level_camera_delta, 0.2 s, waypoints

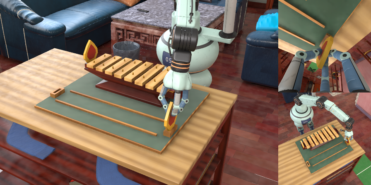R 118 617 965, -11 98 -16, 86 1 -51, 5, tips 0 -15 145, 6 6 143, -6 6 143. Base. Camera 711, 0 49 87, 100 -1 0

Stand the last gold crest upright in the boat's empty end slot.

R500489500500500500495t500513493i490492494m510491493 B500500500
